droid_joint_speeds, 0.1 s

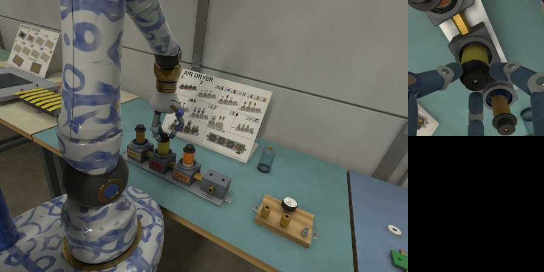R joints 13 1 28 125 -1 54 -108, 375 83 142, 0 0 -100, -55 84 0, 34, tips 0 -25 147, 22 13 147, -22 13 146. Torso joints 508. Base. Camera -152 -301 510, 80 36 -48, 47 -87 13

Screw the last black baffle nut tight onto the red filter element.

[-0.01, 0.03, 0.00, 0.00, -0.03, 0.01, -2.03, 0.76, 0.000, 0.000, 0.000, 0.000, 0.000, 0.000, 0.000, 0.000, 0.000, 0.000, 0.000, 0.000, 0.00]
